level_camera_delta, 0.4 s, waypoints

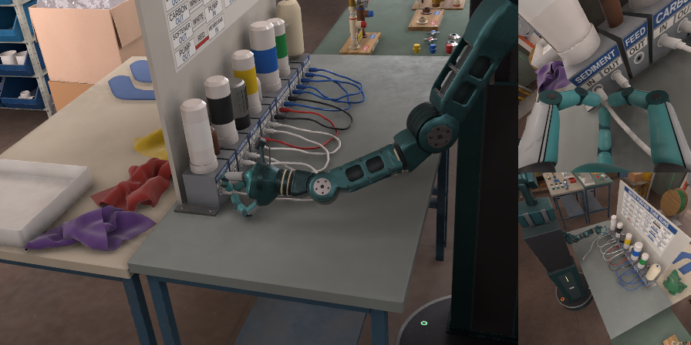R -160 808 1315, -73 44 52, 61 76 22, 13, tips 0 -15 137, 13 7 137, -12 7 137. Base. Camera 850, -6 50 86, 99 12 0

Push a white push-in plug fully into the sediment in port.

R500500500500500500487t500508496i489493493m511493494 B500500500
